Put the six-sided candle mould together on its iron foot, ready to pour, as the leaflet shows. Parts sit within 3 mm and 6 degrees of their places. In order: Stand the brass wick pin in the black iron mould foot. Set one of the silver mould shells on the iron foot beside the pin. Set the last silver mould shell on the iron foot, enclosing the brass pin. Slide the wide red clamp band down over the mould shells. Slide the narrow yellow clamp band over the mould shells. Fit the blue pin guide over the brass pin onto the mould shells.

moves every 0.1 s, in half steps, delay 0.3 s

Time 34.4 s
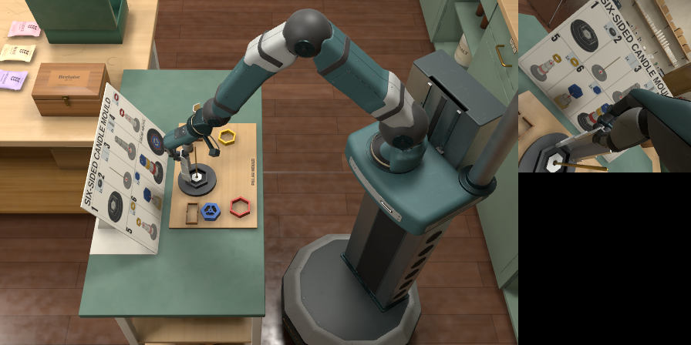C555 R450815481500599516400500497000t515539625i524553625m506553626e528689468

R503512501
R501514502
R501514502
R500514504500502500500
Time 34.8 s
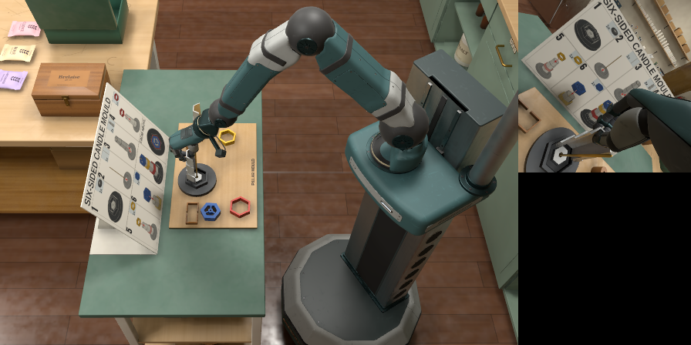C555 R453816481499599516400500497000t515539625i524553625m506553626e528689468

R497512508
R497512513500502500500
R498512514500502500500
hold
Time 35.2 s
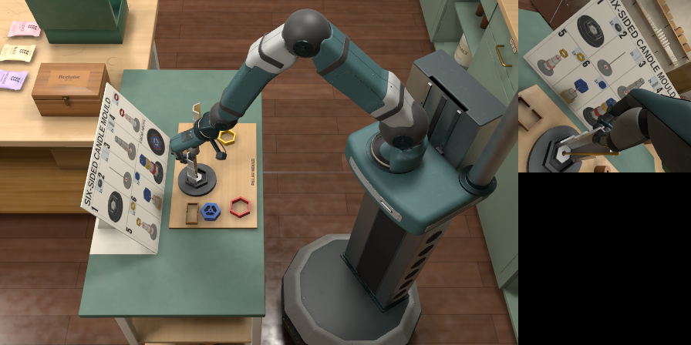C555 R453819482500599516400500497000t515539625i524553625m506553626e526691469

hold
hold
R501502502
Rt500505498i500498499m500497498
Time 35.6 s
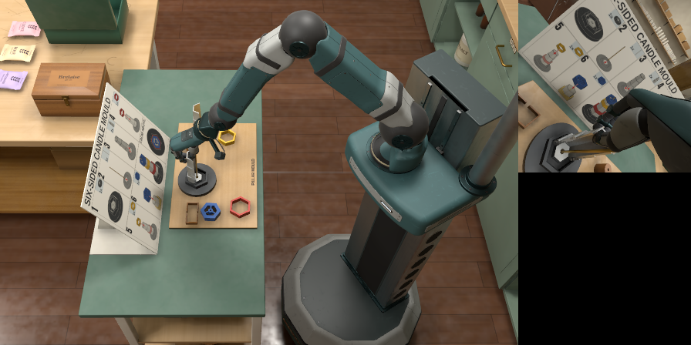C555 R452821484500599516400500499000t515539625i524553625m506553626e526692470

Rt500502500i500499500m500499500
Rt500499500i500501500m500501500
Rt500497500i500503500m500503500
Rt500497500i500504500m500504500
Rm500503500
